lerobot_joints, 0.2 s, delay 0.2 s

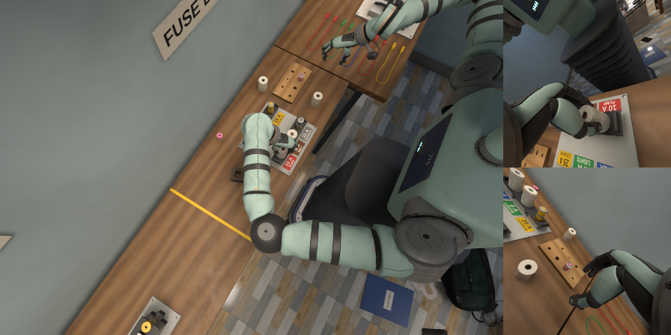R joints 43 95 -43 134 76 -63 73, 426 -300 151, 0 0 -100, 99 16 0, 47, tips 12 10 105, 18 69 106, 3 69 106. L joints 71 41 -65 88 144 -102 -57, 418 73 78, 0 -1 -100, 81 58 -1, 28, tips 13 -19 104, 18 -58 105, 2 -60 105. Torso joints 251. Base. Camera 370 397 860, 14 -27 -95, -86 -51 2
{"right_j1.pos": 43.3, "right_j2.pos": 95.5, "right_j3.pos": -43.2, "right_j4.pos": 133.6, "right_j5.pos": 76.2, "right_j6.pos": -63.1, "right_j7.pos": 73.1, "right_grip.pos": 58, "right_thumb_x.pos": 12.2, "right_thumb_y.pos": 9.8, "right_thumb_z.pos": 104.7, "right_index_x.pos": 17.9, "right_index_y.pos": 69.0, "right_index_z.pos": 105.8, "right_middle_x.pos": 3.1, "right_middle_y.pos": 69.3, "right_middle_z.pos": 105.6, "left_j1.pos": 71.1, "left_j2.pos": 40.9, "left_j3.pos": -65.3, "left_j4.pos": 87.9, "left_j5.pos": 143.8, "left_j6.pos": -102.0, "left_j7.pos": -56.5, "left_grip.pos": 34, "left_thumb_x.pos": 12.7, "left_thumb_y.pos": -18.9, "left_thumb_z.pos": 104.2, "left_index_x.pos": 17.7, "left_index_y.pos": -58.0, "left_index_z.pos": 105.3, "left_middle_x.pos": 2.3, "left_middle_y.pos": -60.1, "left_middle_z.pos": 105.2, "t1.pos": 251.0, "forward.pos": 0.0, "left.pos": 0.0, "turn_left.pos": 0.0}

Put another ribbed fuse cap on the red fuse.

{"right_j1.pos": 43.2, "right_j2.pos": 95.5, "right_j3.pos": -43.2, "right_j4.pos": 133.6, "right_j5.pos": 76.2, "right_j6.pos": -63.1, "right_j7.pos": 73.2, "right_grip.pos": 58, "right_thumb_x.pos": 12.2, "right_thumb_y.pos": 9.5, "right_thumb_z.pos": 104.7, "right_index_x.pos": 17.9, "right_index_y.pos": 69.2, "right_index_z.pos": 105.8, "right_middle_x.pos": 3.2, "right_middle_y.pos": 69.3, "right_middle_z.pos": 105.6, "left_j1.pos": 70.8, "left_j2.pos": 41.4, "left_j3.pos": -65.2, "left_j4.pos": 88.7, "left_j5.pos": 142.5, "left_j6.pos": -100.4, "left_j7.pos": -54.9, "left_grip.pos": 41, "left_thumb_x.pos": 13.0, "left_thumb_y.pos": -16.0, "left_thumb_z.pos": 104.4, "left_index_x.pos": 17.7, "left_index_y.pos": -61.4, "left_index_z.pos": 105.4, "left_middle_x.pos": 2.4, "left_middle_y.pos": -63.1, "left_middle_z.pos": 105.2, "t1.pos": 251.0, "forward.pos": 0.1, "left.pos": -0.1, "turn_left.pos": 0.0}
